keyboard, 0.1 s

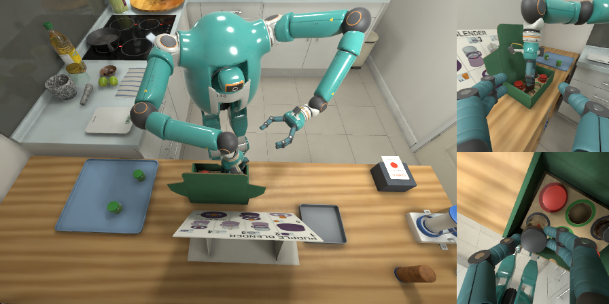R 21 778 399, 14 99 8, -87 16 -46, 35, tips 0 -26 145, 12 25 146, -12 27 147. L 161 664 496, -83 21 -51, -52 -1 85, 84, tips 0 51 145, 12 -50 146, -12 -50 147. Base. Camera 882, -1 85 53, 100 1 0

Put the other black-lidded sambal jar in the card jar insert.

R> f9 w1 x15
